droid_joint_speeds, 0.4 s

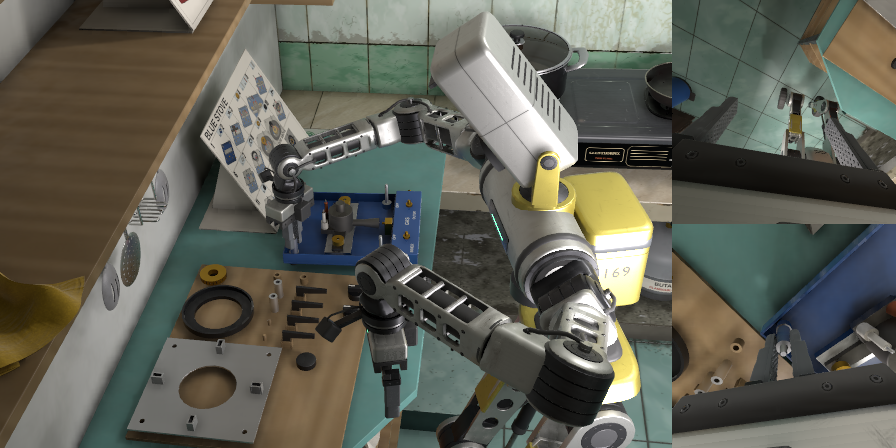R joints 51 65 -58 83 -104 83 57, 448 -433 62, 0 1 -100, -68 -74 -1, 16. L joints 146 59 -125 121 -60 90 -127, 340 250 321, 0 0 -100, 0 -100 0, 110. Torso joints 414. Base. Camera 467 1188 1338, -6 -79 -61, -99 11 -5

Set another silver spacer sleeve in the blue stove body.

[0.00, 0.00, 0.00, 0.00, 0.00, -0.01, 0.00, 0.75, 0.00, 0.00, 0.00, 0.00, 0.00, 0.00, 0.00, 0.00, 0.000, 0.000, 0.000, 0.000]
